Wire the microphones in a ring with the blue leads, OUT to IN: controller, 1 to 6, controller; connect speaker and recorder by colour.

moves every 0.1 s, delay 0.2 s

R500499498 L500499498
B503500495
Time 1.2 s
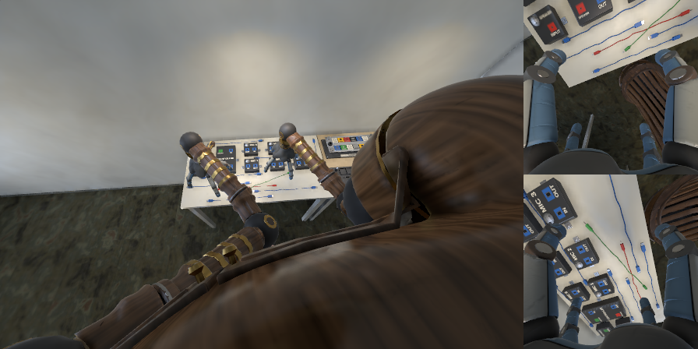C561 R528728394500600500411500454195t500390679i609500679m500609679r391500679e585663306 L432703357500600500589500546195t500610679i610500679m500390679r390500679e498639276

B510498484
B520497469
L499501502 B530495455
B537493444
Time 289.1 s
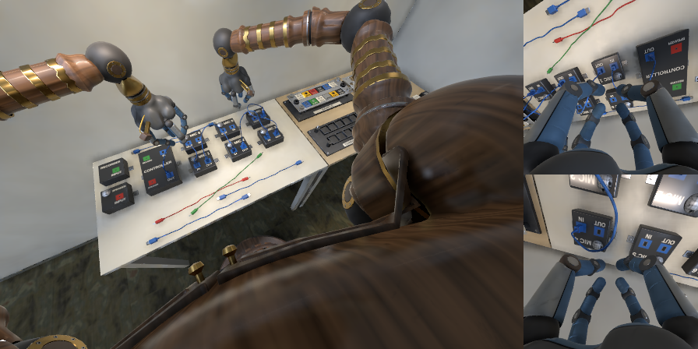C561 R468648434506596526400504509035t500473679i527500679m500527679r473500679e564554384 L416630359511599506438511422036t500528679i528500679m500472679r472500679e345551276

R441523480516492486500e421537494 L462496449498510503500e481495450
R442523480515492485500e425558488 L463496450498510503500e483495448
R446524481514493486500e424548480 L465496451498510503500e486498448
R451522483513494487500e424530473 L466495452498510503500e489497447
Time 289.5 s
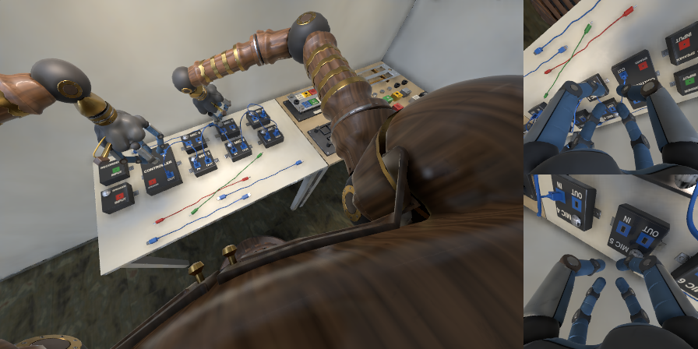C561 R442658427520585549403524499035t500473679i527500679m500527679r473500679e531560385 L399628337507600504427508433036t500528679i528500679m500472679r472500679e335547253

R463516486510495490500e439520474 L465495451498510503500e493495445
R477510490506497493500e459514480 L465495451498510503500e495496443
R491505496503499496500 L470495455498510502500e499497449
R499502499 L474496462498508502500e501498456
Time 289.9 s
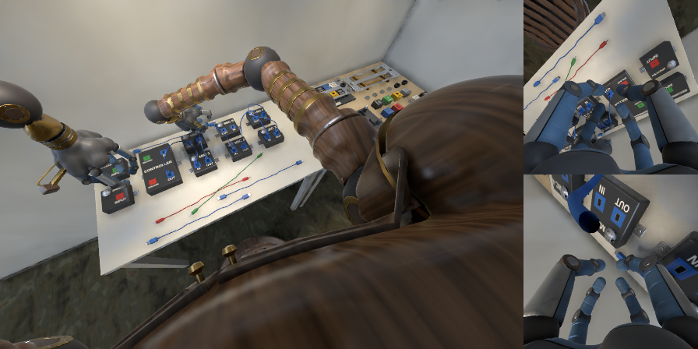C561 R423666421530571564409541497035t500473679i527500679m500527679r473500679e501574375 L383626316503600502417503444036t500528679i528500679m500472679r472500679e331545228

L483498475499505502500e502499472
L492499487499503501500
R501500500 L497499495
hold
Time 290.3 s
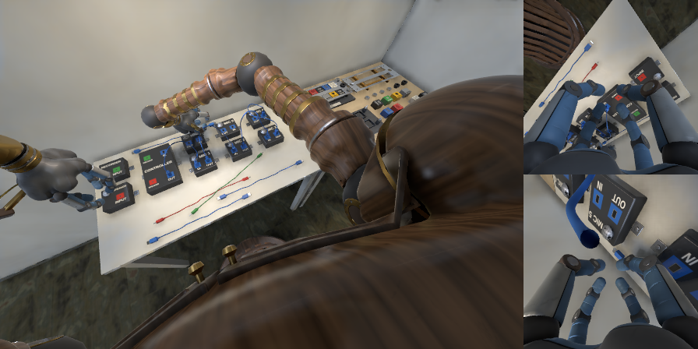C561 R421667421531569565410543497035t500473679i527500679m500527679r473500679e496576373 L373625302501600500411501454036t500528679i528500679m500472679r472500679e331544208

hold
hold
L502499499
hold
R502499500 L502499500
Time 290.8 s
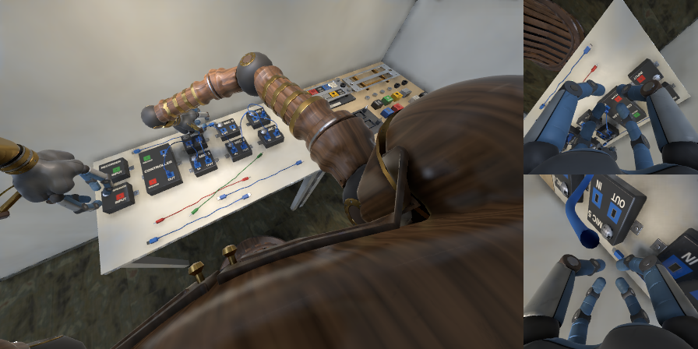C561 R421667421531569565410543497035t500473679i527500679m500527679r473500679e496576372 L372625301501600500411500454036t500528679i528500679m500472679r472500679e331544206

R503499501 L504499500
hold
hold
R502499499
hold
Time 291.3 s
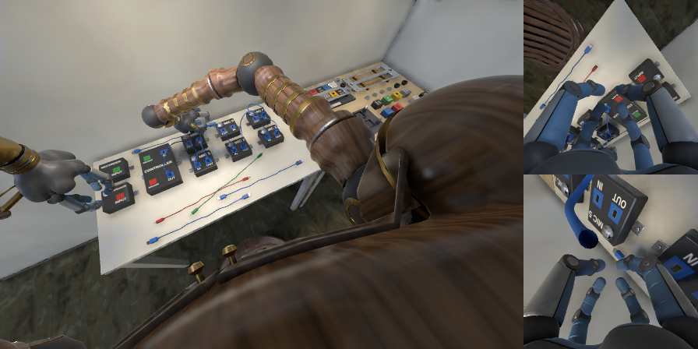C561 R422667421531569565410543497035t500473679i527500679m500527679r473500679e496576372 L373625301501600499411500454036t500528679i528500679m500472679r472500679e331544206

R502500500
R503504504500501501500
R505510509498504502500
R508517515497507503500
R509522519496509504500
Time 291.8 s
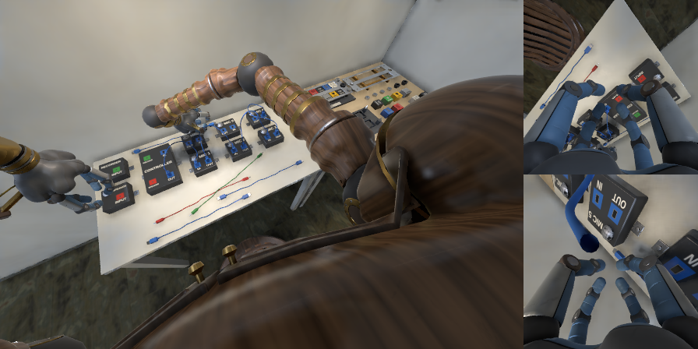C561 R422667421531569565410543497035t500473679i527500679m500527679r473500679e496577373 L373625301501600500411500454036t500528679i528500679m500472679r472500679e331544206

R509523520496509504500 L501500500
R509522518497508503500
R507517512498505502500
R506511507499502501500t500503500i497500500m500496500r504500500
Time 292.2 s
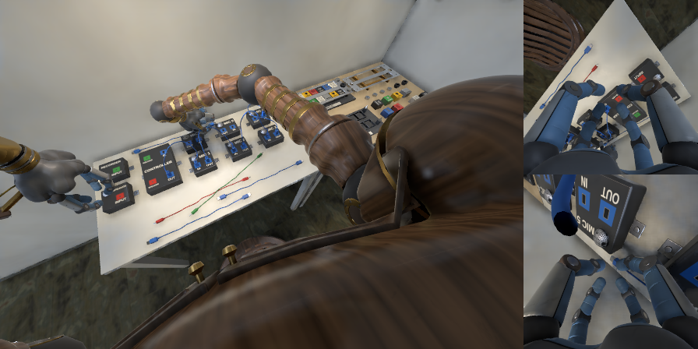C561 R425677430536574556408539507035t500473679i527500679m500527679r473500679e495584371 L373625301501600500411500454036t500528679i528500679m500472679r472500679e331544206

R504506504t500508500i492500500m501494500r509500500
Rt500505500i496500500m501498499r504500499
R502501500t500502498i497501498m501495497r505500497
Rt500500498i496501497m501493496r504500496
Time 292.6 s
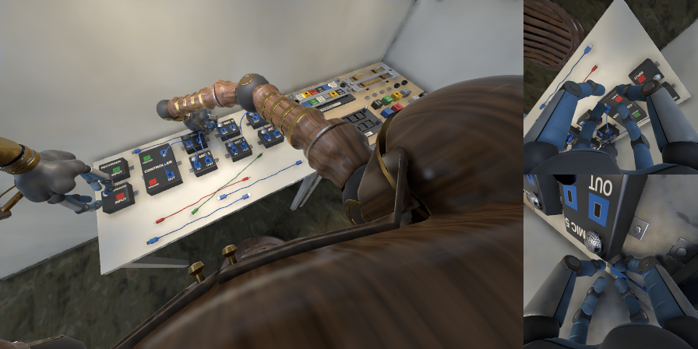C561 R427683434538576553408538511030t500476679i524499678m499525679r476500679e494589369 L373625301501600500411500454036t500528679i528500679m500472679r472500679e331544206

R501501500t500503498i494501497m501491497r506500497
hold
R501500499
Rt500501500
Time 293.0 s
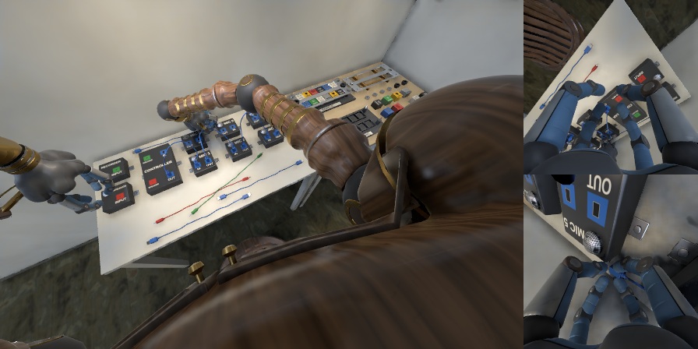C561 R427684434537576553408538511023t500479677i521497677m499522677r482500676e494589368 L373625301501600500411500454036t500528679i528500679m500472679r472500679e331544206

R502496499
R502493499
R502490499500501500500e496494499
R501490499
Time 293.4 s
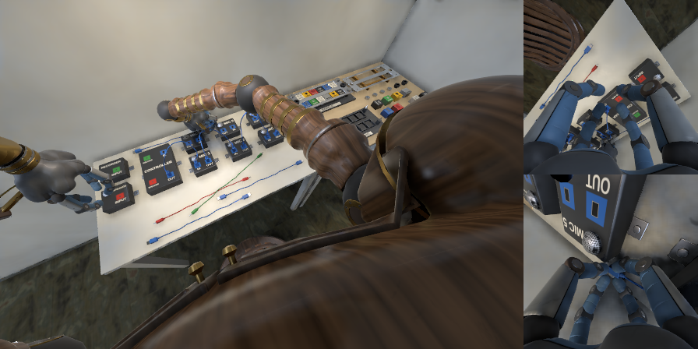C561 R427684434537576553408538511019t500482676i520496677m498520678r485500675e494589369 L373625301501600500411500454036t500528679i528500679m500472679r472500679e331544206

R501492500
hold
hold
R501499499
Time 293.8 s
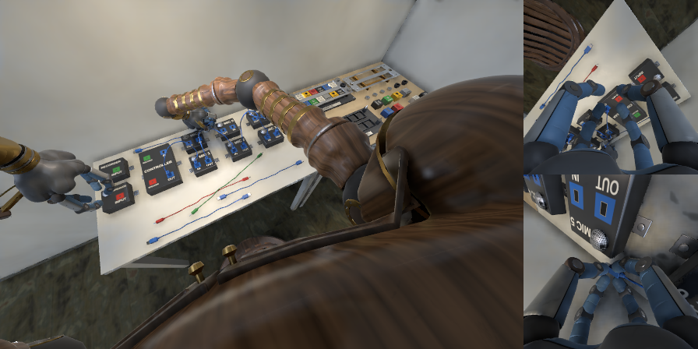C561 R427680434538576553408538511019t500482676i520496677m498520678r485500675e494586369 L373625301501600500411500454036t500528679i528500679m500472679r472500679e331544206

hold
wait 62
R502493499 L496500496501496499500
R502486499 L488503493501492497500
R500476498500500501500 L477506487502486495500
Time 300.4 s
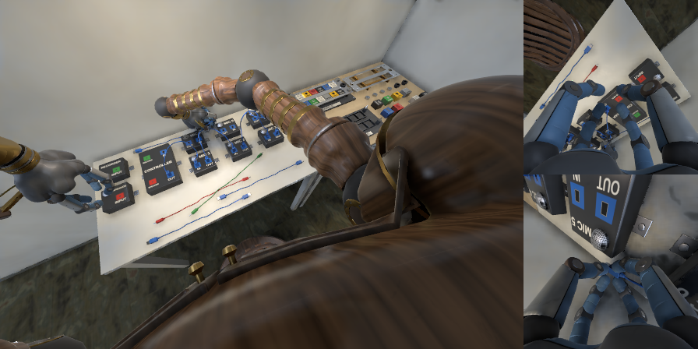C561 R427680434538576553408538511019t500482676i520496677m498520678r485500675e494586369 L373625301501600500411500454036t500528679i528500679m500472679r472500679e331544206

R497468496 L468509482503481492500e506517459
R494459492501499502500e503477506 L460511477503476490500
R490453489501499504500e503474506 L455513475503472488500
R487450487501500504500e500473502 L454513475501472487500
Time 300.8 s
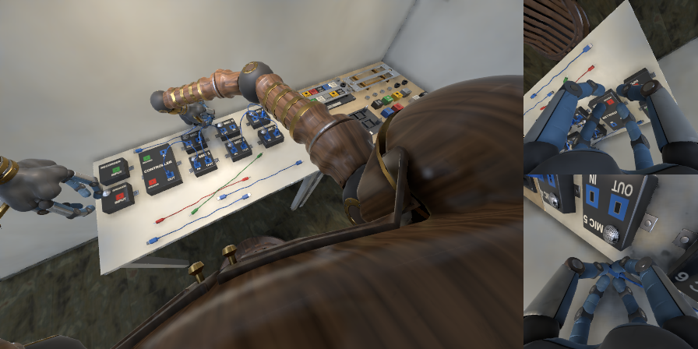C561 R426671433537576553408537511019t500482676i520496677m498520678r485500675e496581372 L363628296509600503423509437036t500528679i528500679m500472679r472500679e333549192

R484450485501500505500e498475501 L458513476500475488500
R482451484501500506500e497476500 L467511482499480491500
R481453483500500506500e494479498 L476507487499485493500
R478452482500501506500e490476494 L487502493499491496500
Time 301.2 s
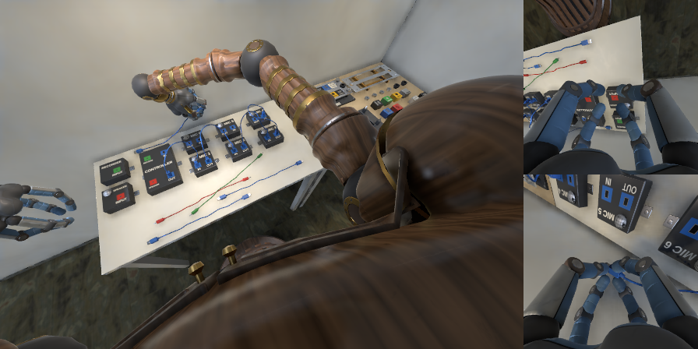C561 R420649428531578555405530510019t500482676i520496677m498520678r485500675e499568375 L344634286525596512457522412036t500528679i528500679m500472679r472500679e339559174

R477454480500501507500e486478493 L496501496499496499500
R476455479500501507500 L500500498500499500500
R474456479500501508500
R472459478500501508500
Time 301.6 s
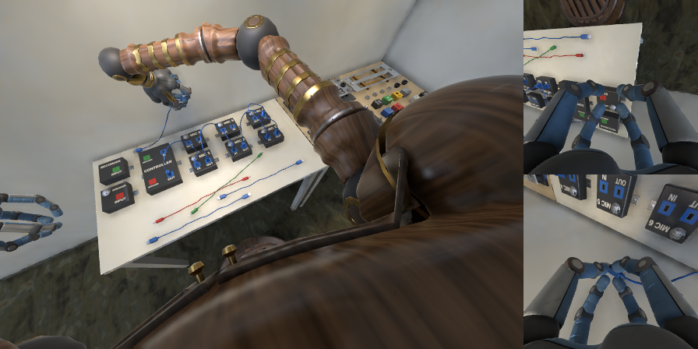C561 R410628419523580555403521511019t500482676i520496677m498520678r485500675e497557374 L337636282530594515474524407036t500528679i528500679m500472679r472500679e340562170

R470461477499501508500e481485487
R468463476499500508500e478484485
R467464476500500508500e479487484
R467467475499500509500e476489483
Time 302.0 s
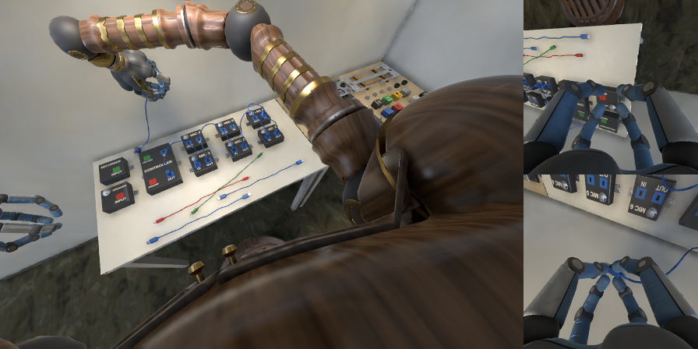C561 R396611410514583554401509512019t500482676i520496677m498520678r485500675e492549370 L336637282530594516474524407036t500528679i528500679m500472679r472500679e340562169

R465470473499500509500e477490481
R465473472499499509500e477493481
R465474472499499509500e477494480
R469474474498500508500e478494479
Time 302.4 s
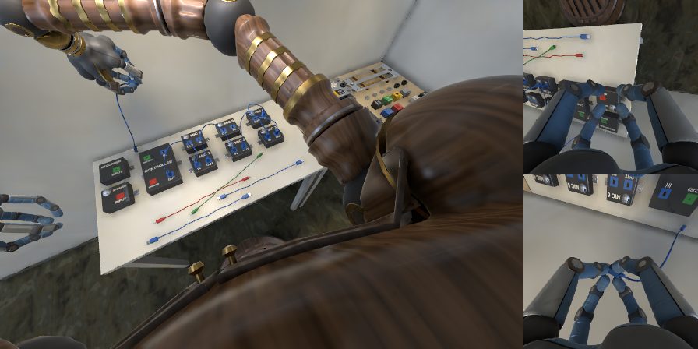C561 R380597399504585553401497513019t500482676i520496677m498520678r485500675e483543363 L336637282530594516473524407036t500528679i528500679m500472679r472500679e341563170

R474471476498500507500e479491479
R482467479498500506500e482486481
R488464480498501504500
R494466479498501503500
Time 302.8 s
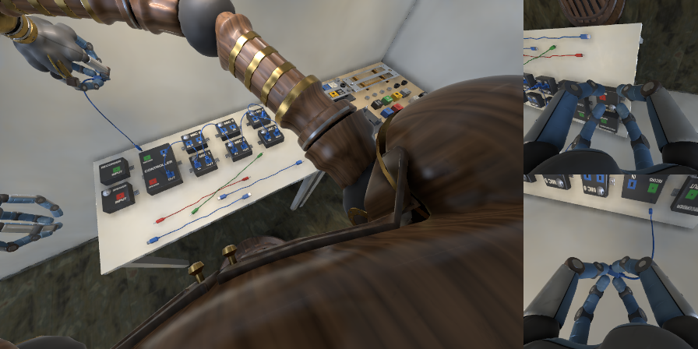C561 R367587388495586551402487513019t500482676i520496677m498520678r485500675e474539355 L337637282530594516473524407036t500528679i528500679m500472679r472500679e341562170

R500470477498501502500
R508477473497502500500
R514485468496502498500
R520492462496502497500e500494498
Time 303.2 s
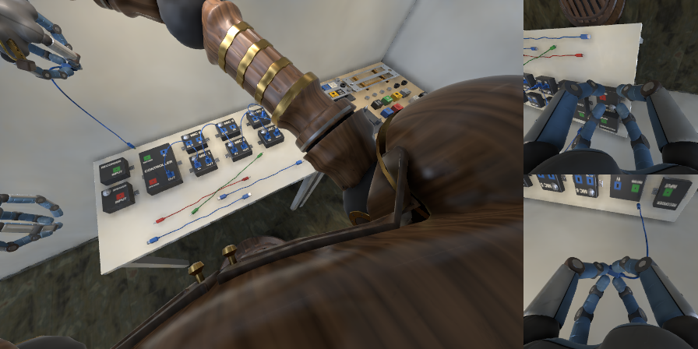C561 R362571378491588547403482515019t500482676i520496677m498520678r485500675e471533350 L337637282530594516473524407036t500528679i528500679m500472679r472500679e341562170

R525498459495502496500e502496501
R527499457494502496500e504493501
R527500457494503495500e504489498
R527500457494503495500e503485496
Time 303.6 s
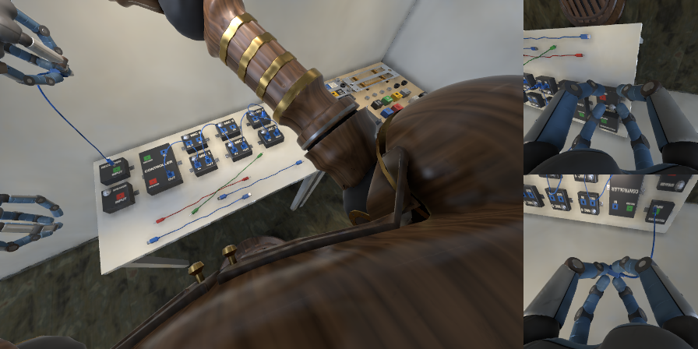C561 R369567362495590542403486519019t500482676i520496677m498520678r485500675e473530350 L337637282530594516473524407036t500528679i528500679m500472679r472500679e341562170

R527501456493503495500e503486496
R528501456493503494500e500493496
R528501458494502494500e500493496
R528505463496500493500e501489495
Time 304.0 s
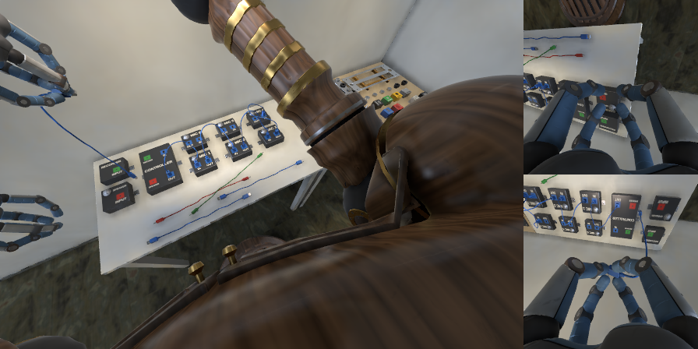C561 R380567342502594535403494523019t500482676i520496677m498520678r485500675e476523351 L337637282530594516473524407036t500528679i528500679m500472679r472500679e341563170

R530511470497497491500e500495497
R532520480499494488500e498504500
R532527490500491486500e500498499
R528533499501491487500e500500501
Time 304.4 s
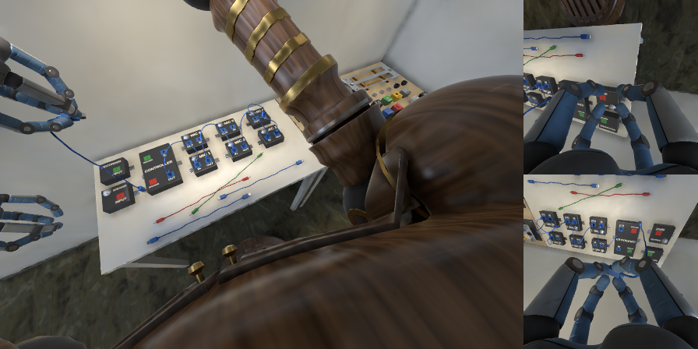C561 R393570326512595530403505522019t500482676i520496677m498520678r485500675e478519350 L337637282530594516473524407036t500528679i528500679m500472679r472500679e340563170

R524535503501492489500e498511505
R518536504500495493500e497518507
R512531504500497497500e499517507
R507518502e498511504
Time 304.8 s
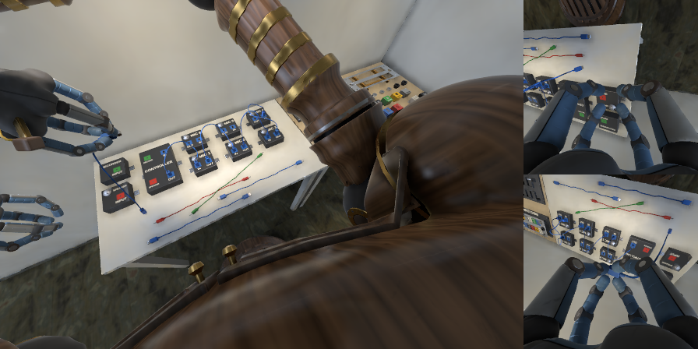C561 R405584325524590535403522510019t500482676i520496677m498520678r485500675e479520352 L336637283530594516473524407036t500528679i528500679m500472679r472500679e340563170

R504505500
R502499499
hold
hold
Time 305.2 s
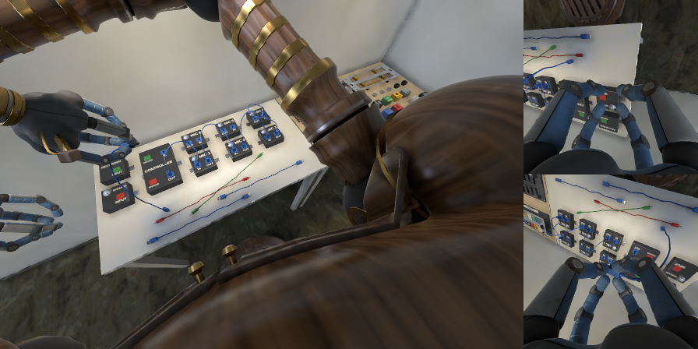C561 R408592326526590536403525507019t500482676i520496677m498520678r485500675e480524354 L336637282530594516473524407036t500528679i528500679m500472679r472500679e341562170

hold
R509512504500500499500
R517523508
R526526512501500499500e513509514
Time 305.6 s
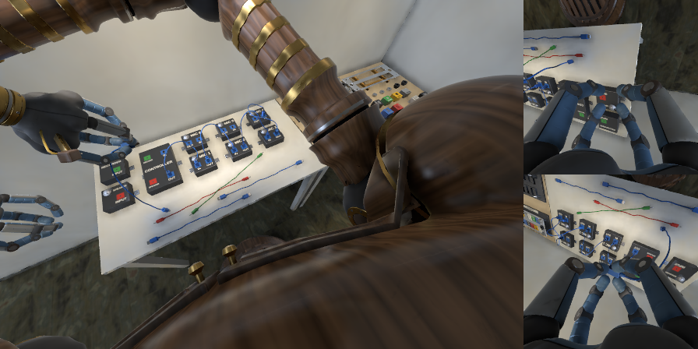C561 R408593326526590536403525507019t500482676i520496677m498520678r485500675e479524354 L336637282530594516473524407036t500528679i528500679m500472679r472500679e340563170

R533522515502500499500
R538518517502500499500
R542517520502501498500e527504519
R544518521502501498500e528503518
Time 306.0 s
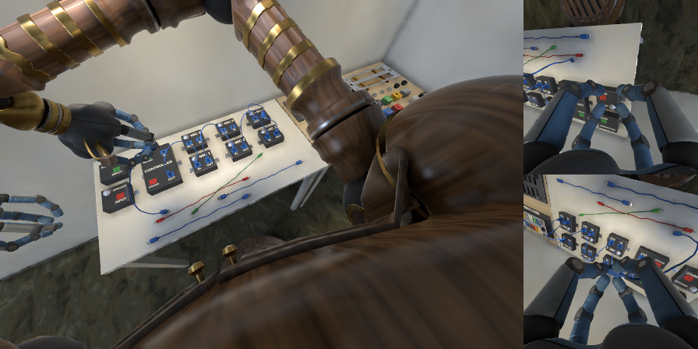C561 R418603331528589537404527508019t500482676i520496677m498520678r485500675e486527361 L337637282530594516473524407036t500528679i528500679m500472679r472500679e341563170

R543518521502500498500e529505518
R542520520502500498500e528506516
R542522520503500497500e527507515
R541525519503500497500e524509513
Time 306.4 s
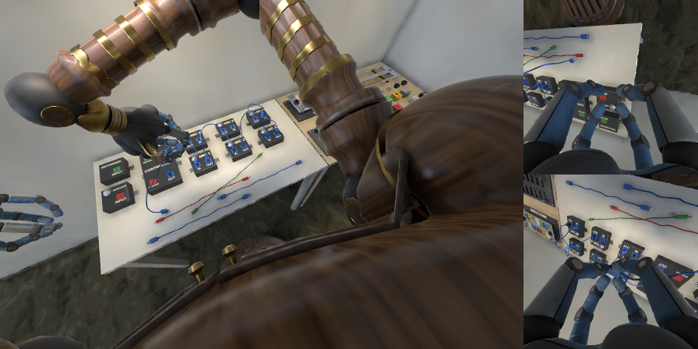C561 R436611341530587540405528509019t500482676i520496677m498520678r485500675e500529370 L336637282530594516473524407036t500528679i528500679m500472679r472500679e340563170

R539527518502501498500e524510512
R537529518502501498500e522512511
R536531518502500498500e522514511
R534534516502500498500e519516510
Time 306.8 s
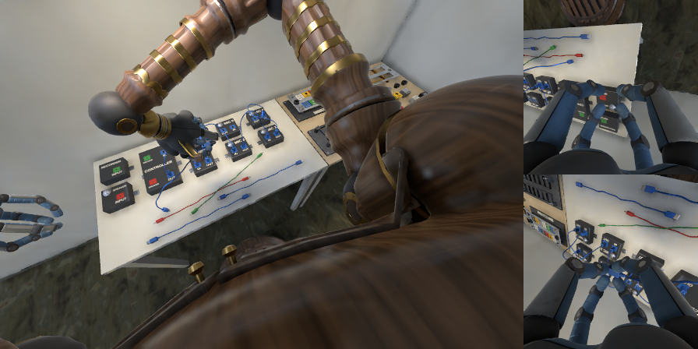C561 R453622350532584544406531510019t500482676i520496677m498520678r485500675e512532376 L336637282530594516474524407036t500528679i528500679m500472679r472500679e340563170

R532536515502500498500e515518508
R530538514503500498500e513519508
R528540513e510522506
R526541512502500499500 L503499501500500501500
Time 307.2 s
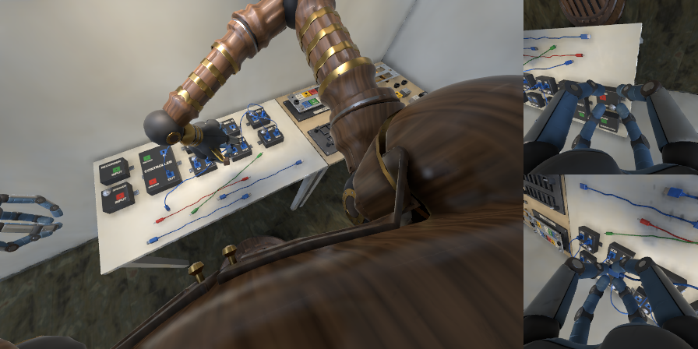C561 R468637358535581546407534511019t500482676i520496677m498520678r485500675e521538381 L336637282530594516473524407036t500528679i528500679m500472679r472500679e340563170

R525542511503500498500 L506500502499500502500
R523544510 L513503507497500504500
R520543510502500499500e503528503 L522506512496500507500
R519539509502500499500e501521502 L532510518495500512500
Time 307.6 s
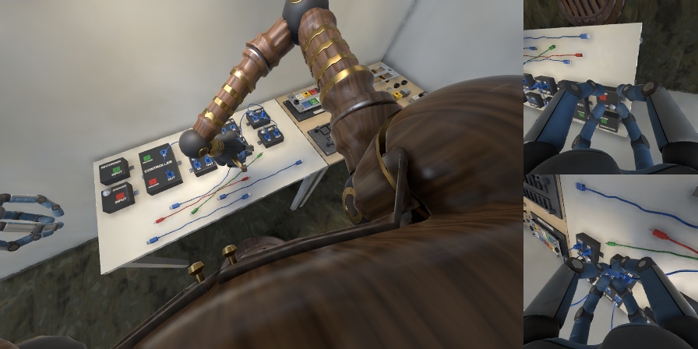C561 R478654363537579549407536513019t500482676i520496677m498520678r485500675e525549384 L337637283529594516473524407036t500528679i528500679m500472679r472500679e340562170

R518532508 L540512522493500515500
R516522507499500503500 L545513525492500516500
R513513505496500506500 L547514526492500516500
R509505503493501510500 L544514525492500515500e486499576
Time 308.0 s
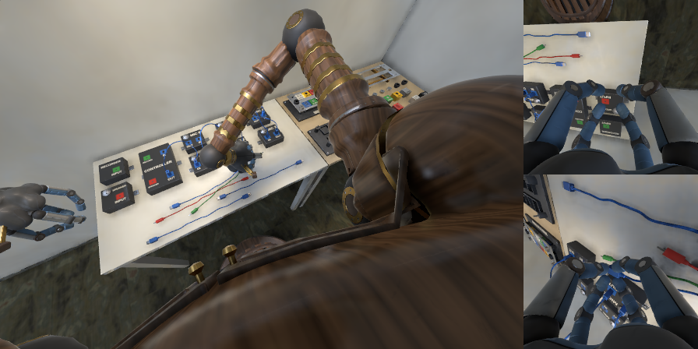C561 R488673368539576551408537514019t500482676i520496677m498520677r485500675e527559385 L349641290513599507471511405036t500528679i528500679m500472679r472500679e335556182

R504500502491502513500 L541513523493500514500
R501497500489502515500 L538513521494500513500
R500497499488503516500 L537512520494500512500
R499496498487503517500e559496495 L536511520493500512500e509503581
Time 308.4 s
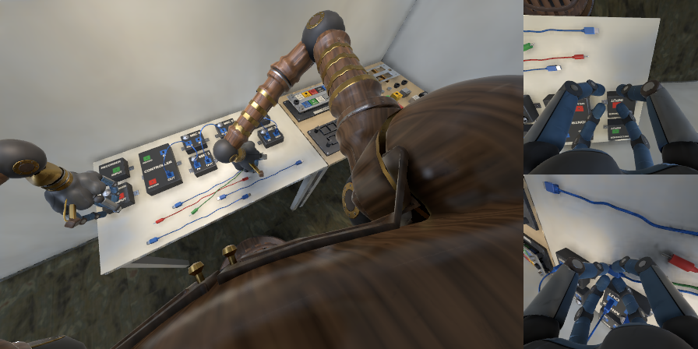C561 R491678369531584545405528513019t500482676i520496677m498520677r485500675e542559386 L365648299492600496470494405036t500528679i528500679m500472679r472500679e329554214

R497496498486503518500e560498492 L536512520493500512500e517506583
R497496498486503518500 L536512520494500512500e524510581
R498497498486503517500 L537513520494500513500e530511580
R497497498485503517500 L536513520494500513500
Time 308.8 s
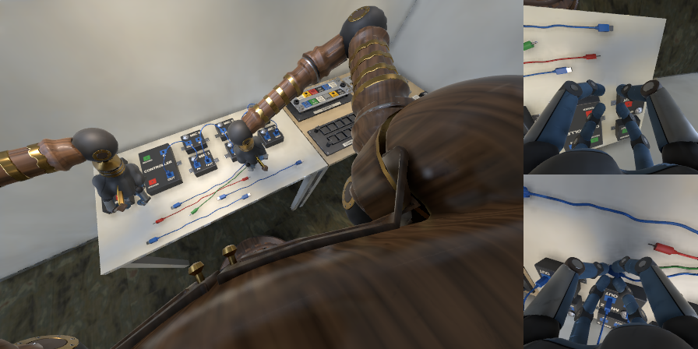C561 R489677368508597525401505514019t500482676i520496677m498520677r485500675e567557384 L381654310472595485473477406036t500528679i528500679m500472679r472500679e333555249

R496498498485504517500 L536514520493500513500
R496498497484504517500 L537515520493500512500
R496498497484503517500 L538514521494501512500e553519562
R495498497484503516500 L536514519494501513500e555514556
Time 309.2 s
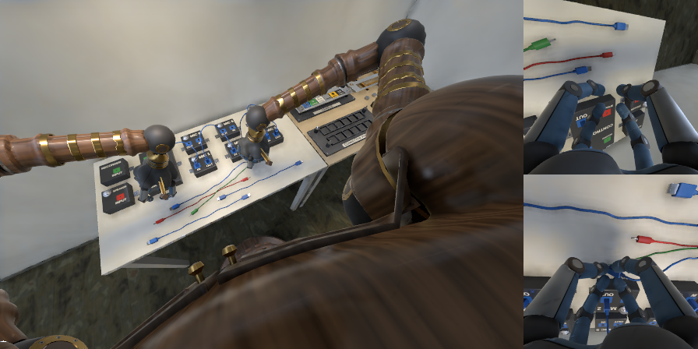C561 R486677366485599503403484521019t500482676i520496677m498520677r485500675e590562377 L396661318454585476480463409036t500528679i528500679m500472679r472500679e348563282

R495498498486503514500 L530511516495500511500e554507547
R496498498490502511500 L522509512496500508500e544499534
R497498497494501506500 L512505506498500504500e528495520
R498499497497501503500 L505502502e515494510
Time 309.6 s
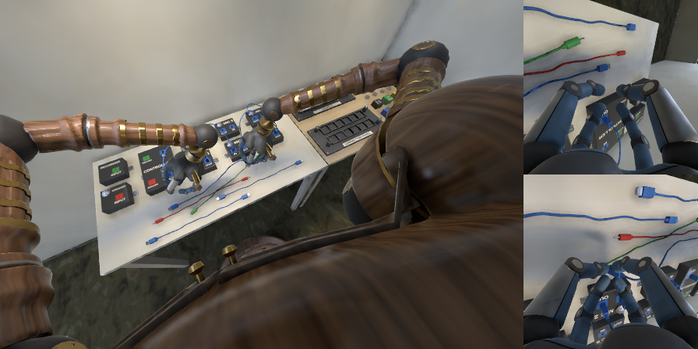C561 R483675365465592484409470530019t500482676i520496677m498520677r485500675e605570369 L410665326440574469486452413036t500528679i528500679m500472679r472500679e371567307

Le506495504
hold
L500500498500500500500
L500499499
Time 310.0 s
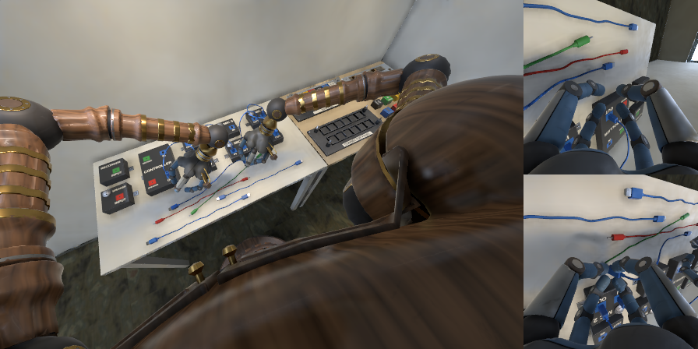C561 R482675364457587478413465534019t500482676i520496677m498520677r485500675e609575366 L414667329436569467489449415036t500528679i528500679m500472679r472500679e379565313

hold
hold
R498499498 L498500498
R497499498 L497500498
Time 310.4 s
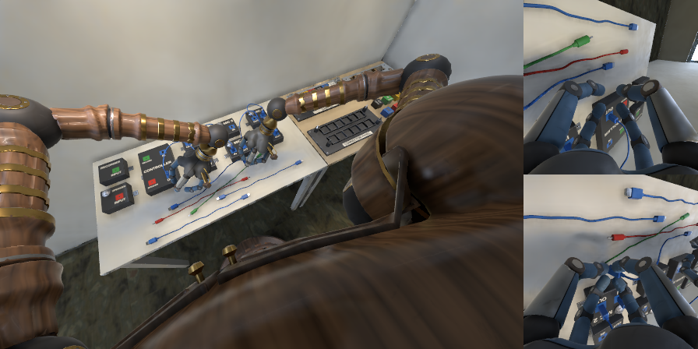C561 R482675364456587478413465534019t500482676i520496677m498520677r485500675e609575366 L414667329436569466490449415036t500528679i528500679m500472679r472500679e379565313

hold
hold
hold
hold
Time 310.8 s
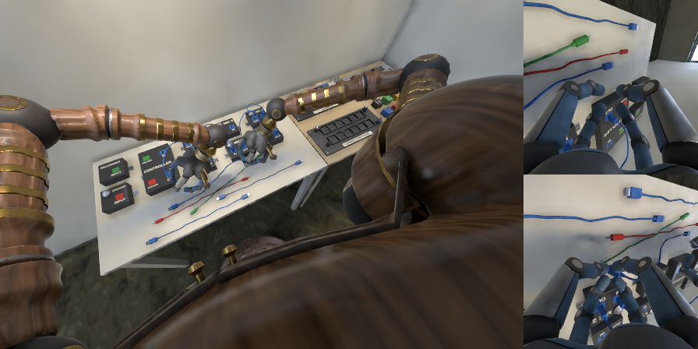C561 R482675364457587478413465534019t500482676i520496677m498520677r485500675e608575367 L414667329436569466490449415036t500528679i528500679m500472679r472500679e379565312

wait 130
L498500491500499497500e496491498
L495501484499498494500e491483494
L493501478498497491500e481487487
L492502476497496490500
L494502482498497493500
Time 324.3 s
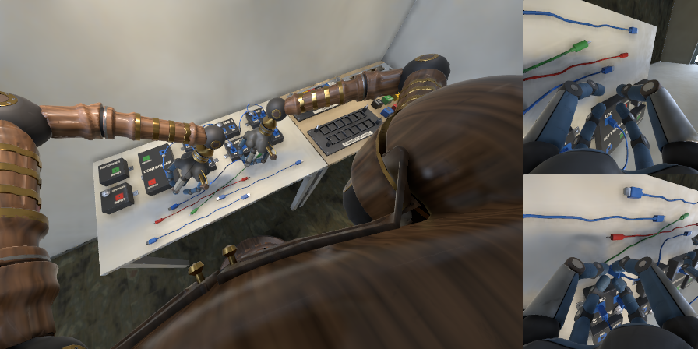C561 R482675364456587478413465534019t500482676i520496677m498520677r485500675e608575366 L413668326439571465488449415036t500528679i528500679m500472679r472500679e377561311

L497501491499498496500
L499499497
hold
hold
